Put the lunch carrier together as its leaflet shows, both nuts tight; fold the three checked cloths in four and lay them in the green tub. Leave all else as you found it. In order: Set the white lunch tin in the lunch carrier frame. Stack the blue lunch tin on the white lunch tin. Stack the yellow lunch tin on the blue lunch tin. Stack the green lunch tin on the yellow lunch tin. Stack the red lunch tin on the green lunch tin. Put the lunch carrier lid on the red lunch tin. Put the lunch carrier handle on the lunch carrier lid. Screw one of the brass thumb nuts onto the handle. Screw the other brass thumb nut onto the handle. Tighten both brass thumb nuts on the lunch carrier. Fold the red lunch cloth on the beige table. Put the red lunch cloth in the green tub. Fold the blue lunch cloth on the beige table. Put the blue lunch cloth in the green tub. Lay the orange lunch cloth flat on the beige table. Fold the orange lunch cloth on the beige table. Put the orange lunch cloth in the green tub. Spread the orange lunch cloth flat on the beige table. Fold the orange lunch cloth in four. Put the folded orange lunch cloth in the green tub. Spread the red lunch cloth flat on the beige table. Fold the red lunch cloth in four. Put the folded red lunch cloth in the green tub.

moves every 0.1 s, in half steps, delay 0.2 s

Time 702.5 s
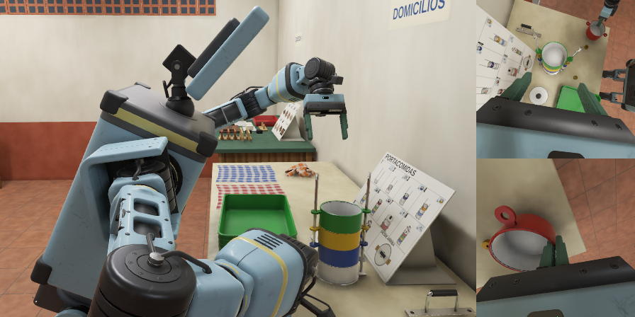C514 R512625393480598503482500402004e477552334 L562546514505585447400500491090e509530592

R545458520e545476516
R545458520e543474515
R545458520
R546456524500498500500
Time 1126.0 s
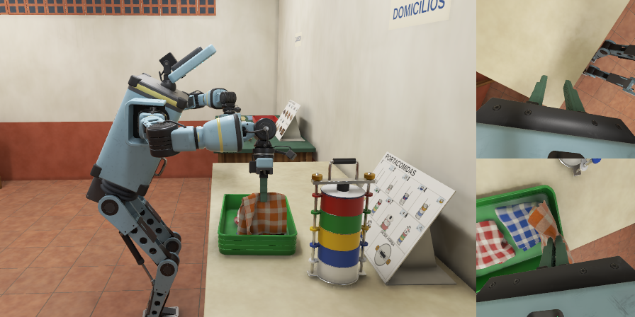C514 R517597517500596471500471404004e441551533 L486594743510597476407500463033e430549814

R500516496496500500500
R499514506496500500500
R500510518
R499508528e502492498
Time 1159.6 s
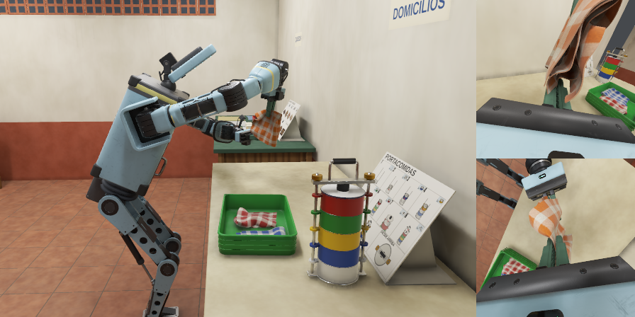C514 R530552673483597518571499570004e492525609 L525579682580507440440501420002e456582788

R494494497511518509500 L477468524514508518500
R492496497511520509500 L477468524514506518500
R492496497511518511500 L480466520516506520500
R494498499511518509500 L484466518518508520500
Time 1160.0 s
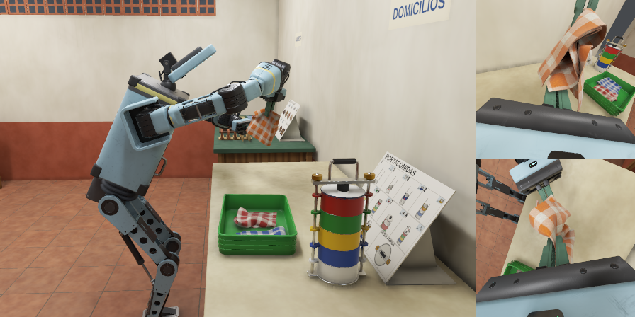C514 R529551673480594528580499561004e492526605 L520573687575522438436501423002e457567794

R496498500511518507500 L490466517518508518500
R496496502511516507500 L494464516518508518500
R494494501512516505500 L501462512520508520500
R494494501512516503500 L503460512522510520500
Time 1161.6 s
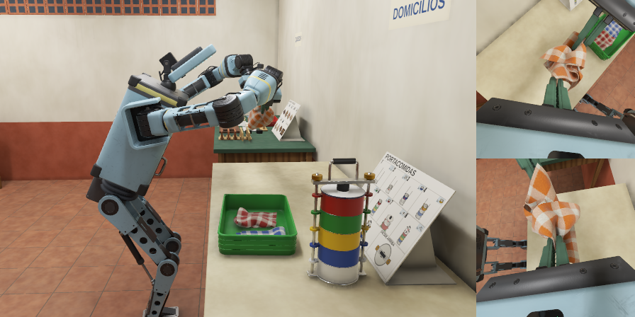C514 R525548674491575565599499516004e489535581 L519539700530586459417501444002e458514783

R498498500506508503500 L501476508511506509500
R498500502504506502526 L499486506507502507500
L500492502
hold
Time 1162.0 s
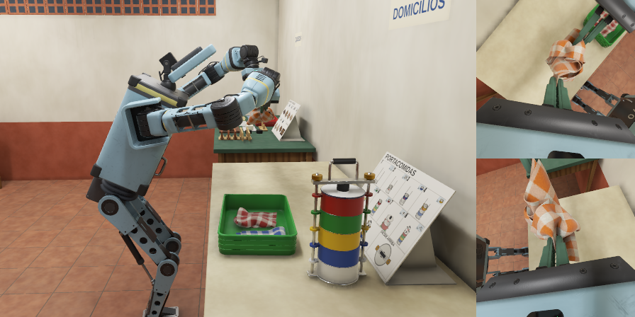C514 R524547674494571570600501508006e487536577 L520532702520593468415500448002e461508773

hold
R500500500500500500520
hold
hold
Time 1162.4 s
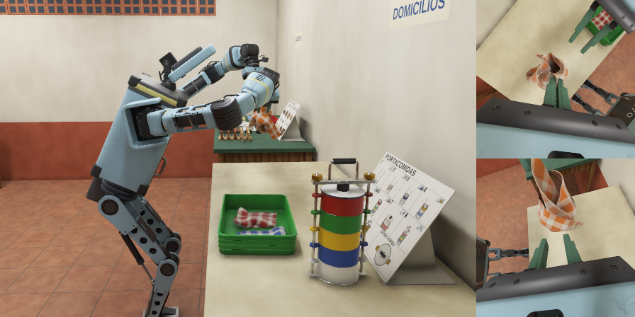C514 R524547674494571570600501508045e487536577 L520532702520593468415500448002e461508773

hold
R500500498
R498502496500502500500
R493504491502504500510
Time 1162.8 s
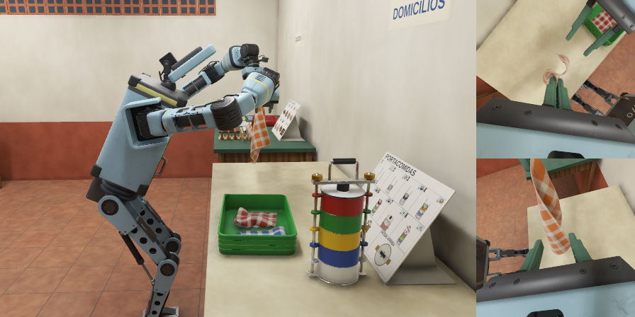C514 R524547674494571570600501507051e487536577 L520532702520593468415500448002e461508773

R488510485504508498500
R482514478504512498500
R477518469506516501500
R473520465508520501500e462512438
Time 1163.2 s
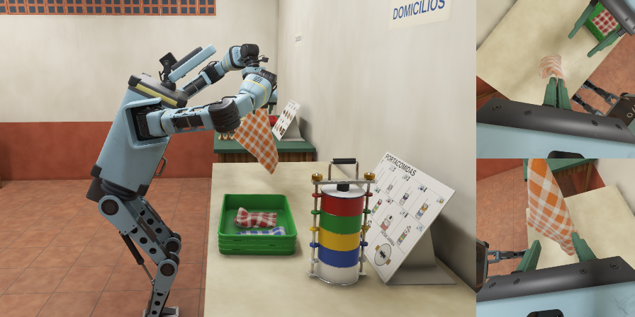C514 R522549671499569572600500502061e485538571 L520532702520593468415500448002e461508773

R473524467508520501500e460506442
R477528473506520499500e463510450
R481536486506518499500e472516463
R484542494506518499500
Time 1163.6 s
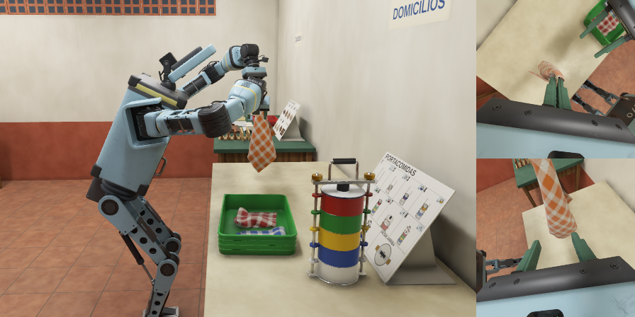C514 R517553665509566575599500488061e478540561 L520532702520593468415500448002e461508773

R488544501504518498500
R489550505504518498500
R491552509506518499500
R491552509506518499500
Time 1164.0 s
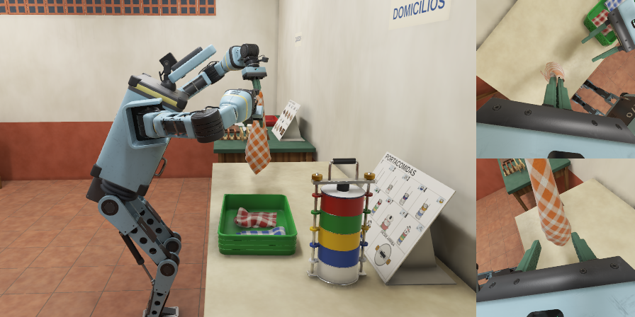C514 R514564664522562575596499473061e473544553 L520532702520593468415500448002e461508773

R491552509504516498500
R491550507504516498500
R491552507504518498500e500520500
R489552507504518498500e502524502
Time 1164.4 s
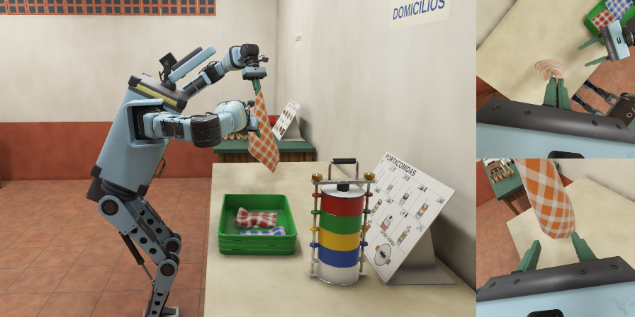C514 R512574666531559574592499462061e472547552 L520532702520593468415500448002e461508773

R489552509504518496500
R491552507504518498500
R493540507506516499500
R493534505504512498500
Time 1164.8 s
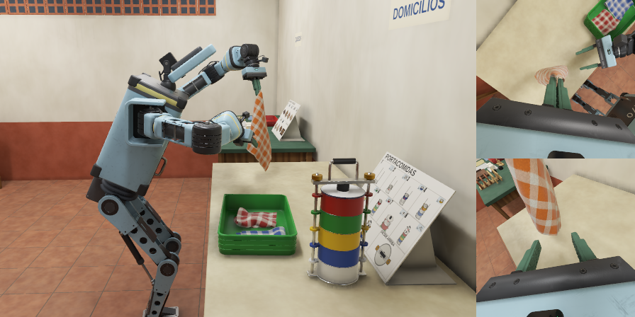C514 R510587668543556571585500448061e473556553 L520532702520593468415500448002e461508773

R496524504502508498500
R498516502502506498500
hold
hold
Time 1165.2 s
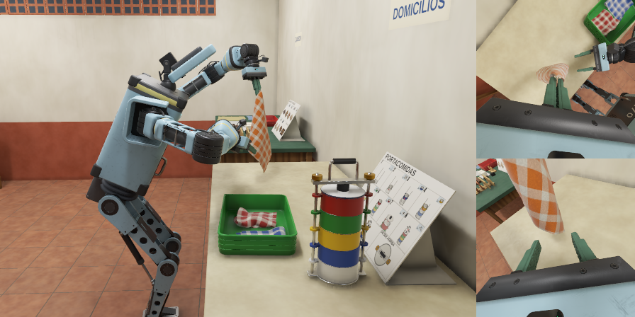C514 R509592669549554569582500443061e473562555 L520532702520593468415500448002e461508773

R500500500
hold
hold
hold
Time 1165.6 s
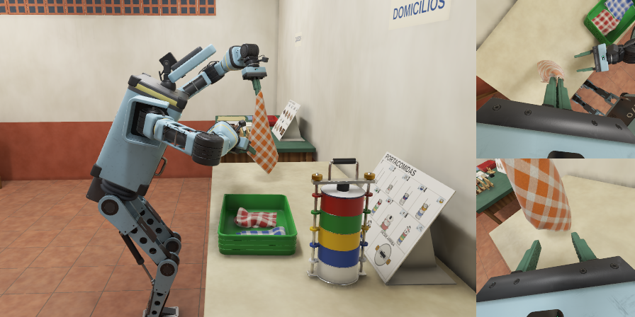C514 R509593669549553569581500442061e473563555 L520532702520593468415500448002e461508773

hold
hold
hold
hold
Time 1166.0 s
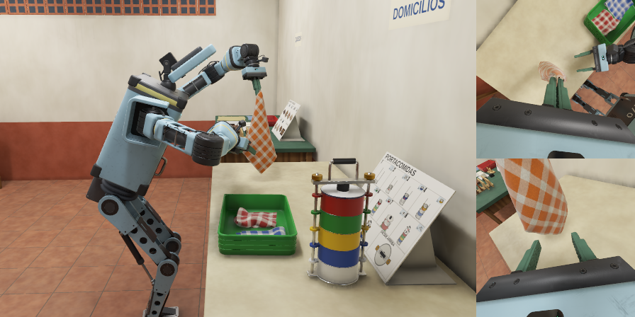C514 R509593669549553569581500442061e473563555 L520532702520593468415500448002e461508773

hold
hold
hold
hold
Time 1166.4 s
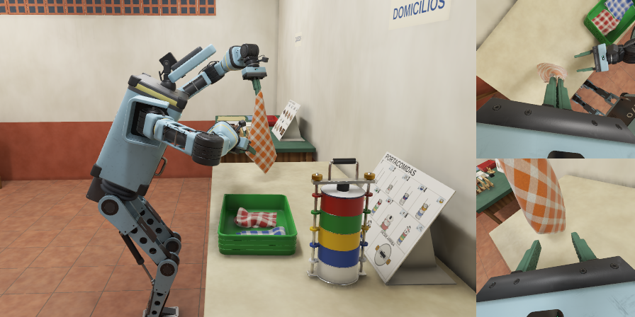C514 R509593669549553569581500442061e473563555 L520532702520593468415500448002e461508773

hold
hold
hold
hold
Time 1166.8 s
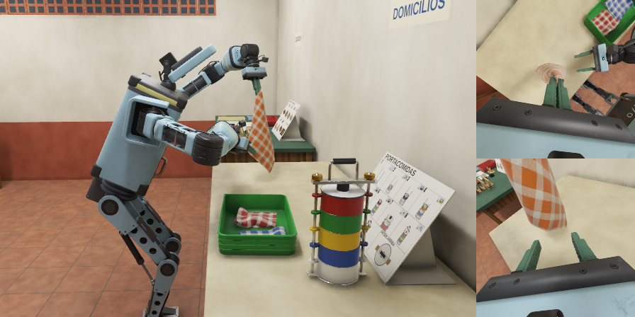C514 R509593669549553569581500442061e473563555 L520532702520593468415500448002e461508773

hold
hold
hold
hold
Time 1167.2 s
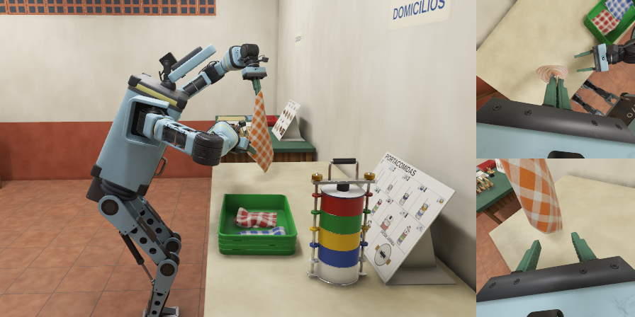C514 R509593669549553569581500442061e473563555 L520532702520593468415500448002e461508773

hold
hold
hold
hold
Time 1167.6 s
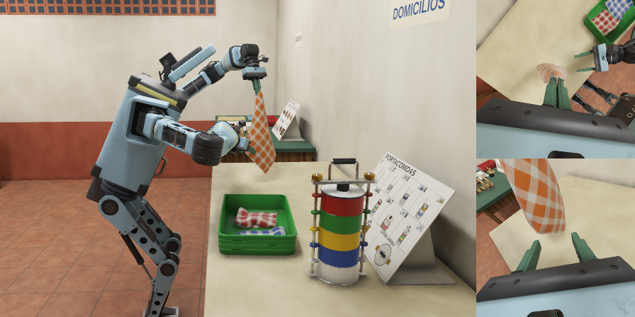C514 R509593669549553569581500442061e473563555 L520532702520593468415500448002e461508773

hold
hold
hold
hold
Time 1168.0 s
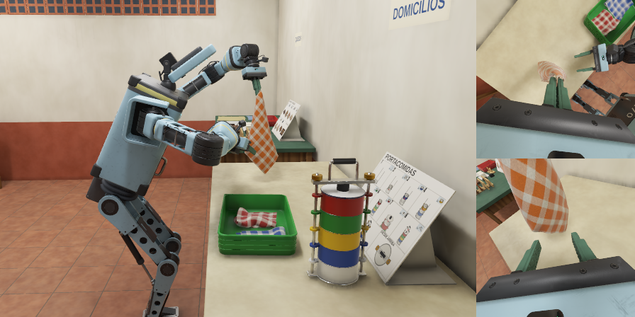C514 R509593669549553569581500442061e473563555 L520532702520593468415500448002e461508773

hold
hold
hold
hold
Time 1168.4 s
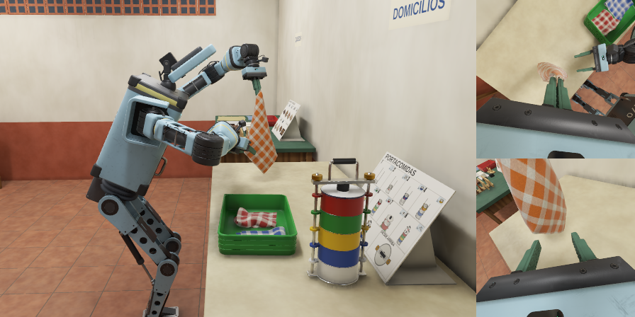C514 R509593669549553569581500442061e473563555 L520532702520593468415500448002e461508773

hold
hold
hold
hold
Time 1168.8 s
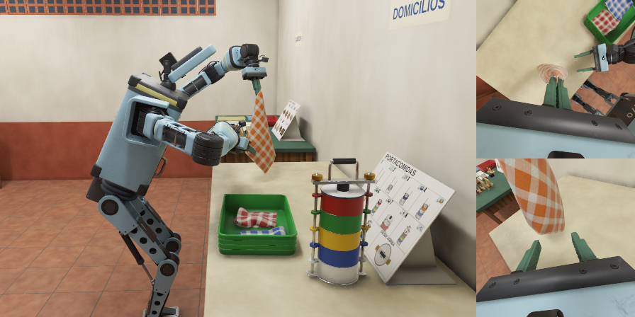C514 R509593669549553569581500442061e473563555 L520532702520593468415500448002e461508773

hold
hold
hold
hold
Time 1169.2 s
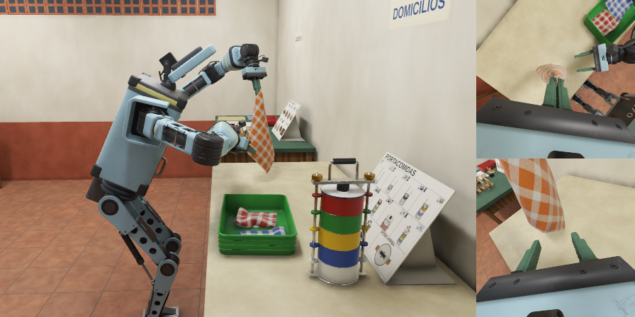C514 R509593669549553569581500442061e473563555 L520532702520593468415500448002e461508773

hold
hold
hold
hold
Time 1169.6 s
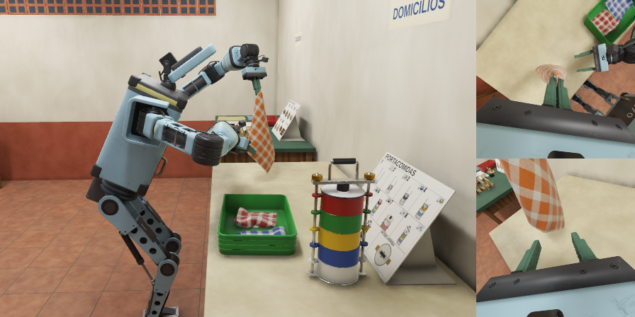C514 R509593669549553569581500442061e473563555 L520532702520593468415500448002e461508773

hold
hold
hold
hold
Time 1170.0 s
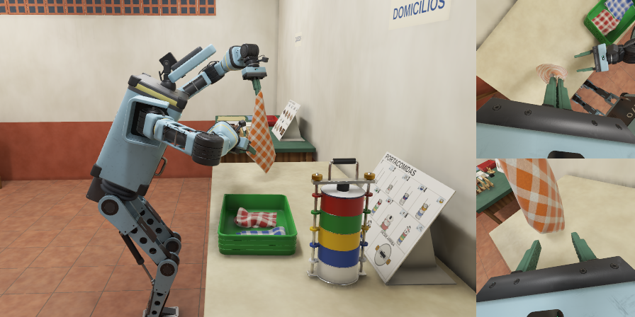C514 R509593669549553569581500442061e473563555 L520532702520593468415500448002e461508773

hold
hold
hold
hold
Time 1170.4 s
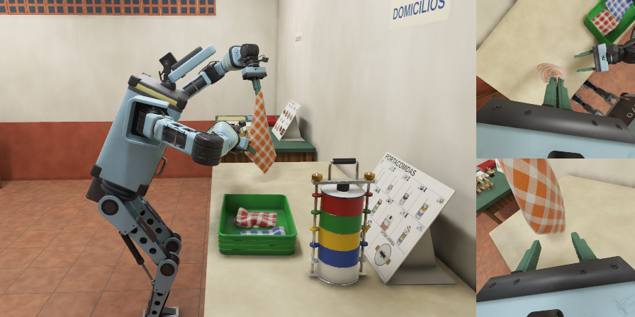C514 R509593669549553569581500442061e473563555 L520532702520593468415500448002e461508773

hold
hold
hold
hold
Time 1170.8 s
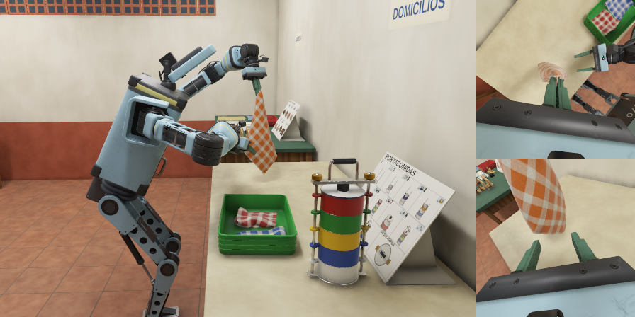C514 R509593669549553569581500442061e473563555 L520532702520593468415500448002e461508773

hold
hold
hold
hold
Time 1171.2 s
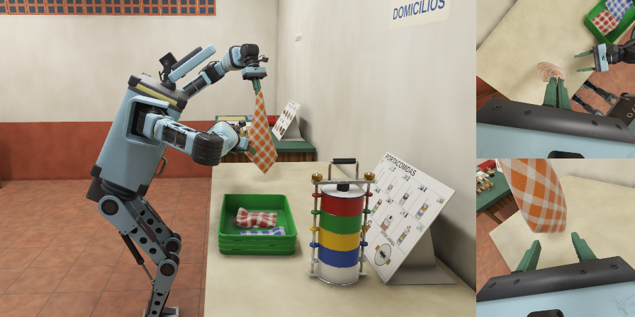C514 R509593669549553569581500442061e473563555 L520532702520593468415500448002e461508773

hold
hold
hold
hold
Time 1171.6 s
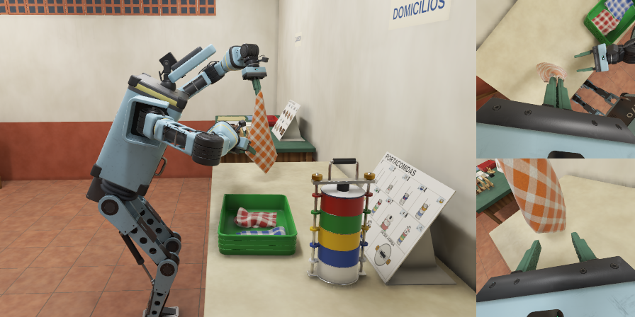C514 R509593669549553569581500442061e473563555 L520532702520593468415500448002e461508773

hold
hold
hold
hold
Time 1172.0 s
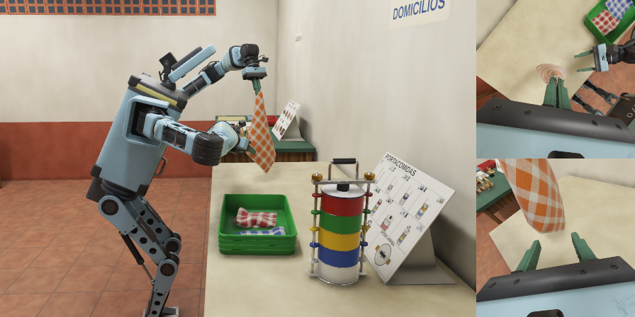C514 R509593669549553569581500442061e473563555 L520532702520593468415500448002e461508773

hold
hold
hold
L500500500500502500500
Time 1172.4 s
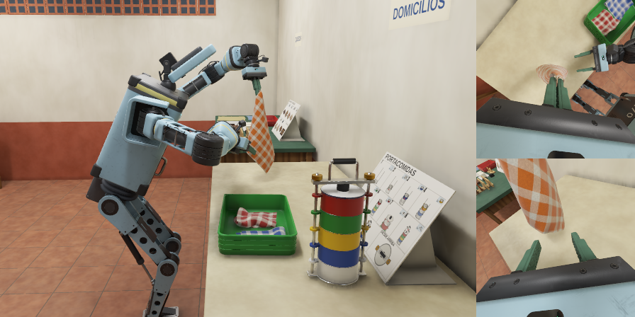C514 R509593669549553569581500442061e473563555 L520532702520593468415500448002e461508773

L500500500500504500500
R502500498500496500500 L498500498500506500500
R504500496500492500500 L496500498500512500500
R507498495500490500500 L496500496500518500500
R509498495500486500500 L494500495500522500500
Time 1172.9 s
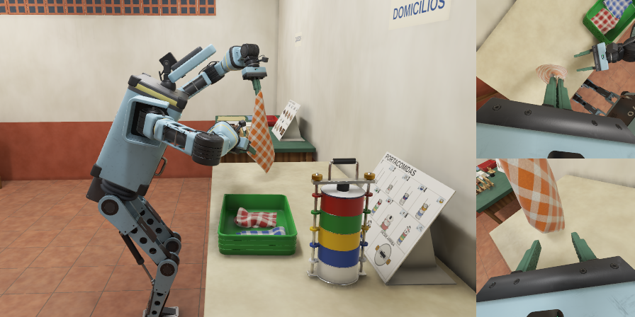C514 R509593669548553570582500443061e472563554 L520532702519593468413500450002e461508773

R509498493500484500500 L494500495500524500500
R509498491500484500500 L494500495500524500500
R509496491500484500500 L492502495500526500500
R509498493500484500500e497468494 L492500495500526500500e505502492
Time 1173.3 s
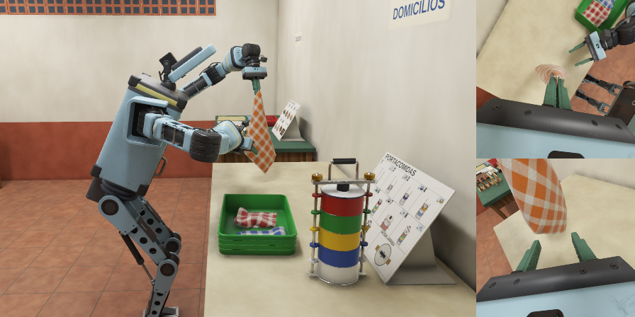C514 R511593667540553575588500453061e470558552 L518532701513593465406500466002e463511772

R509498493500484500500 L492500495500526500500
R509498493500484500500 L492500495500526500500
R509498491502484500500 L494500495500524500500
R511498491500484500500 L494500495500524500500
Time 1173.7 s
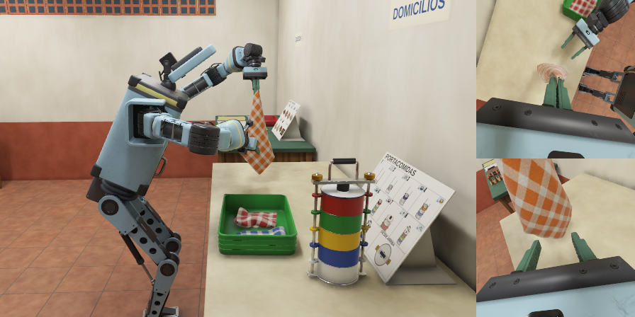C514 R513592666532553578593500462061e470553551 L517532700507593463402500483002e464511771

R511496491500484500500e502490502 L492500495500526500500
R509498493500484500500e502502502 L492500495502526500500
R509496493502484498500e500512500 L494500495500526500500
R509498491502482500500 L494500495500526500500
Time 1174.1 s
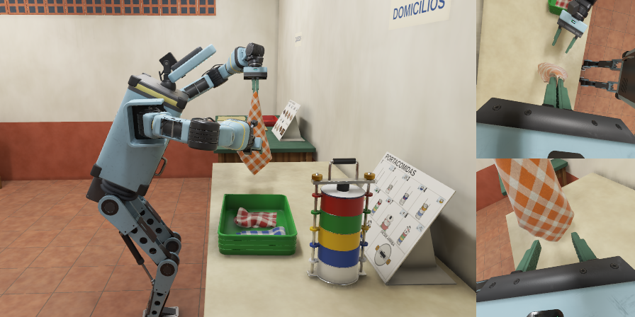C514 R515591664521553582597500475061e470550551 L515532699499593463400500504002e466513768

R509498491500482500500 L494502495500524500500
R507496495500484500500 L492500495500524500500
R506498499500486500480 L492500497500526500500
R508498505500486500500 L492500497500526500500e506496484
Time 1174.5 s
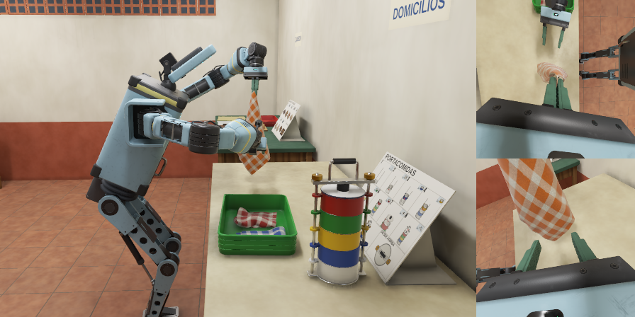C514 R517591662511552585599500486061e470554551 L514532698492593463402500521002e468514766

R507498511502486500500 L494500497500526500500
R505496515502486500500 L494500497500524500500
R504498517500488500500 L494502497502524500500
R506496519500488498500 L494500497500526500500
